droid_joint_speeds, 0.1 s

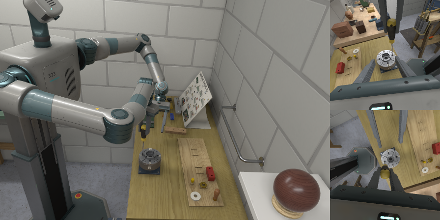R joints 83 -5 -93 98 -97 89 21, 449 170 258, 0 0 -100, 99 -12 0, 31. L joints 75 77 -110 115 -46 28 -83, 467 277 198, 17 -77 -61, -98 -22 0, 75. Torso joints 916. Camera 843 -751 1043, -25 80 -54, 93 35 8

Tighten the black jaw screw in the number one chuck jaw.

[0.08, -0.03, -0.07, 0.01, 0.06, -0.07, -2.01, 0.83, 0.00, 0.00, 0.00, 0.00, 0.00, 0.00, 0.00, 0.42, 0.000]
